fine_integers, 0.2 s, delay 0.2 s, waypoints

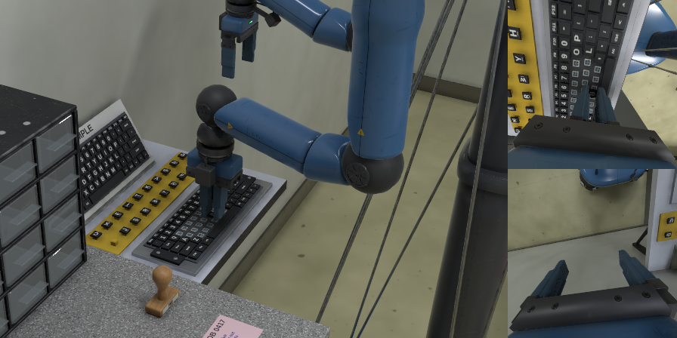R 510 -260 146, 0 0 -100, 0 100 0, 94. L 360 154 39, 0 0 -100, -100 3 0, 16. Base. Camera -233 1360 952, 33 -79 -52, -91 -42 5
51047,-25980,14648,1,31415,-2,9400,36027,15386,3887,-21806,22529,4,1572,0,0,0

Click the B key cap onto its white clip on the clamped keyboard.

51092,-25926,14587,1,31418,-1,9400,35830,15094,3660,-22158,22184,-54,1398,56,3,-1
